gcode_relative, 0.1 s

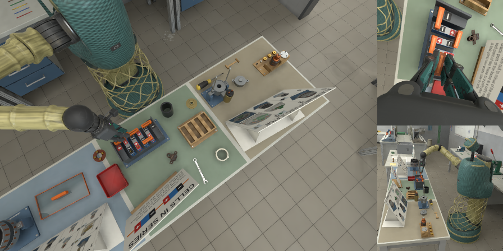R 662 -246 189, 16 21 -97, 99 -10 14, 15. Base. Camera 1000 -151 960, -23 20 -95, 64 77 1

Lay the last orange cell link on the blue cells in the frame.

G91 G1 X15.4 Y-0.9 Z-7.4 A1.5 B1.4 C0.5 S0.4
